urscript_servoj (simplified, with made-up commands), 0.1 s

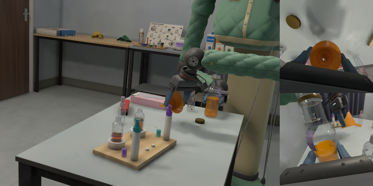R joints -15 21 -52 118 106 36 76, 442 74 72, 93 35 -13, 36 -93 0, 58. L joints 46 35 -72 105 61 -73 143, 663 21 90, 2 -31 -95, 98 -17 8, 88. Torso joints 796. Base. Camera 1727 756 449, -73 -64 -25, -67 73 9
right: servoj([-0.2577, 0.3724, -0.9142, 2.0537, 1.8538, 0.6209, 1.3286])
right: rq_move(122)
left: servoj([0.8088, 0.6125, -1.2613, 1.8407, 1.0566, -1.2683, 2.4970])
left: rq_move(50)
set_torso([0.796])
set_base([0.000, 0.000, 0.0000])

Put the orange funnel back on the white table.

right: servoj([-0.2576, 0.3724, -0.9143, 2.0541, 1.8561, 0.6214, 1.3262])
right: rq_move(130)
left: servoj([0.7664, 0.5987, -1.2489, 1.8057, 1.0542, -1.2641, 2.5892])
left: rq_move(56)
